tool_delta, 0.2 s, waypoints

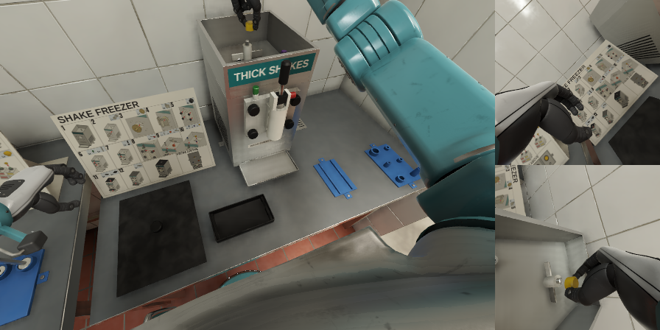R 8 194 615, 23 94 25, -77 1 64, 10, tips 16 30 124, 16 65 125, 7 45 63. L -392 376 186, -6 95 31, 17 31 -93, 36, tips 16 -21 124, 24 -72 125, 6 -72 125. Base. Camera 1344, 0 82 57, 100 0 0

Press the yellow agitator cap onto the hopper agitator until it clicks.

R505515514498499500490t502516495i502485495m500500500 L500500500500500500501t500500500m500500500 B500500500
